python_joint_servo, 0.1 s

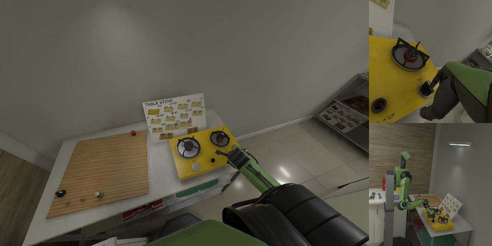R joints -22 39 123 -82 73, 352 -377 956, 2 -1 -100, 63 -78 2, 33, tips 15 14 124, 15 80 125, 7 44 74, -10 40 66. Torso joints 861. Base. Head -18 48. Camera 123 -24 1614, 64 -21 -74, -31 -95 0
arm.servo_j([-0.380, 0.687, 2.149, -1.436, 1.269])
arm.gripper.move(0.033)
arm.move_thumb(0.015, 0.014, 0.124)
arm.move_index(0.015, 0.080, 0.125)
arm.move_middle(0.007, 0.044, 0.074)
arm.move_ring(-0.010, 0.040, 0.066)
torso.move(0.861)
base.move(0.000, 0.000, 0.000)
head.move(-0.315, 0.838)

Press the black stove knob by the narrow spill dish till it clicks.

arm.servo_j([-0.330, 0.658, 2.152, -1.537, 1.284])
arm.gripper.move(0.031)
arm.move_thumb(0.015, 0.014, 0.125)
arm.move_index(0.017, 0.074, 0.126)
